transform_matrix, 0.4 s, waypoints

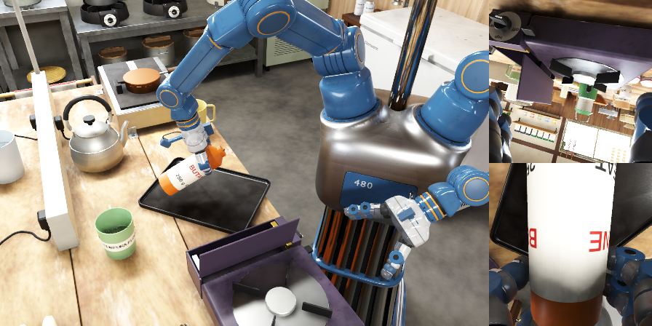R 266 -460 146, -13 24 -96, -85 -52 -2, 57, tips 0 -42 115, 15 36 117, -15 38 117. L 424 -2 171, 42 -70 -58, 71 65 -28, 115, tips 0 72 115, 15 -71 117, -15 -71 117. Camera 1059 -55 819, -74 -27 -61, -35 94 1
right matrix: 0.504 -0.854 -0.128 0.266 -0.820 -0.520 0.240 -0.460 -0.272 -0.016 -0.962 0.146; gripper: 0.057; thumb: 0.000 -0.042 0.115; index: 0.015 0.036 0.117; middle: -0.015 0.038 0.117
left matrix: -0.569 0.710 0.415 0.424 0.292 0.646 -0.705 -0.002 -0.769 -0.280 -0.575 0.171; gripper: 0.115; thumb: 0.000 0.072 0.115; index: 0.015 -0.071 0.117; middle: -0.015 -0.071 0.117

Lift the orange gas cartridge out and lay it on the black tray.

right matrix: 0.494 -0.867 -0.069 0.253 -0.857 -0.498 0.133 -0.467 -0.150 -0.006 -0.989 0.096; gripper: 0.042; thumb: 0.000 -0.022 0.109; index: 0.015 0.016 0.110; middle: -0.013 0.016 0.109
left matrix: -0.569 0.710 0.415 0.424 0.292 0.646 -0.705 -0.001 -0.769 -0.280 -0.575 0.171; thumb: 0.000 0.072 0.116
